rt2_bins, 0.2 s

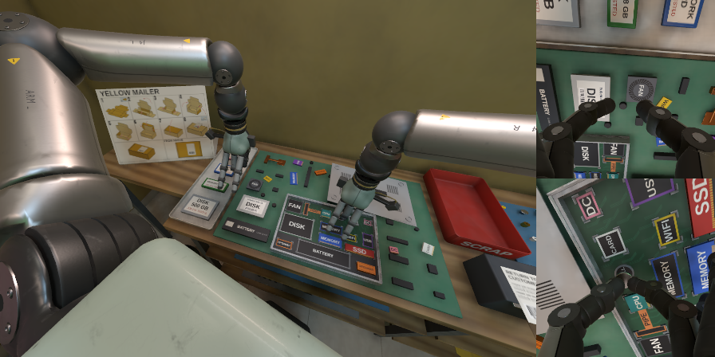R 506 -18 59, 2 0 -100, -100 6 -2, 2, tips 0 -10 145, 23 85 142, 0 9 147, -23 85 142. L 446 332 133, 0 0 -100, 98 20 0, 21, tips 0 20 145, 23 -102 130, 0 -18 146, -23 -102 130. Base. Head 30 48. Camera 123 42 551, 58 34 -74, 50 -86 0

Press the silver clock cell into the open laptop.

0 127 131 124 127 128 129 255 128 128 128 128 128 128 128 128 128 128 128 128 128 128 128 128 128 128 214 128 128 128 128 128 128 128 128 128 128 128 128 128 128 128 128 128
